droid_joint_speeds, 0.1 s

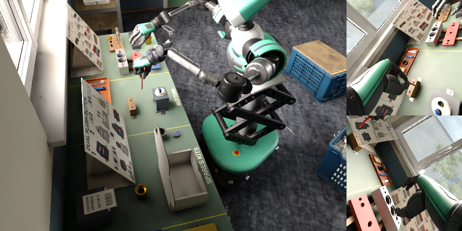R joints 84 85 -67 121 46 -29 22, 618 -292 169, 60 -9 -79, 70 52 48, 61, tips 15 9 124, 24 85 126, 6 84 125, -10 40 66, -21 39 59. L joints 117 40 -87 94 82 -58 20, 642 54 194, 11 -4 -99, -79 61 -11, 0, tips 15 -38 124, 16 -55 125, 6 -45 63, -10 -42 56, -22 -42 51. Torso joints 116. Base. Camera 776 1194 1047, -18 -69 -70, -97 24 0

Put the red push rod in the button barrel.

[0.00, 0.00, 0.00, 0.01, -0.01, -0.01, 0.01, 0.37, 0.000, 0.000, 0.000, 0.000, 0.000, 0.000, 0.000, 0.000, 0.000, 0.000, 0.000, 0.000, 0.000, 0.000, 0.000, 0.23, 0.19, 0.16, 0.53, 0.25, -0.64, 0.40, 1.00, 0.000, 0.000, 0.000, 0.000, 0.000, 0.000, 0.000, 0.000, 0.000, 0.000, 0.000, 0.000, 0.000, 0.000, 0.000, 0.000, 0.000, 0.000, 0.00]
